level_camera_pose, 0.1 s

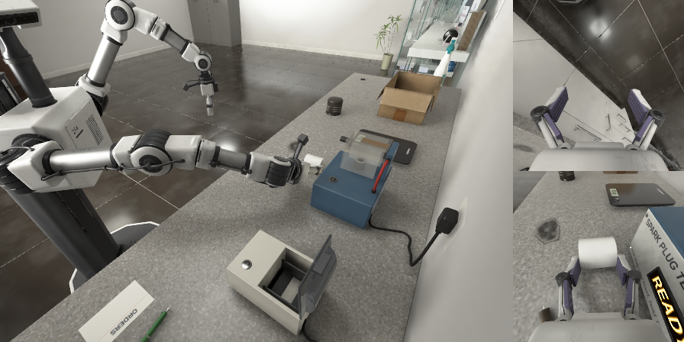R 166 511 667, 58 45 68, 78 -5 -63, 58. L -231 485 1082, 0 100 0, -15 0 99, 96. Camera 545, -2 62 78, 100 3 0
R542628417558545568578495437058 L442621521500600500485500599096

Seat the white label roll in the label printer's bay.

R541628417558545568578495437048 L442621520
